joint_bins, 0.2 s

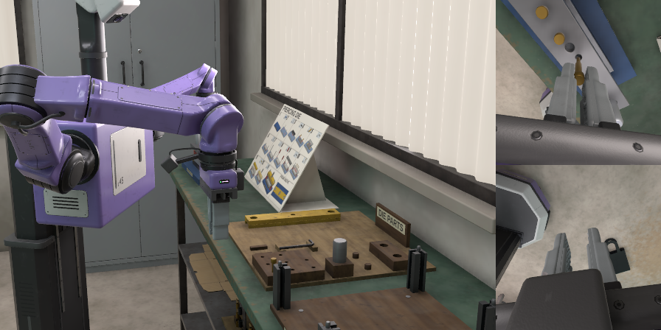R joints 165 50 19 110 -26 -94 26, 450 -329 988, 0 0 -100, 50 -87 0, 22. L joints 98 128 101 78 30 135 -26, 91 764 934, 0 0 -100, 97 -24 0, 12. Torso joints 654. Base. Camera 767 -1416 1404, -23 94 -25, 97 23 0

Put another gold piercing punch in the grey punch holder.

128 128 128 128 128 128 128 59 131 129 125 129 128 126 129 0 128 128 128 128
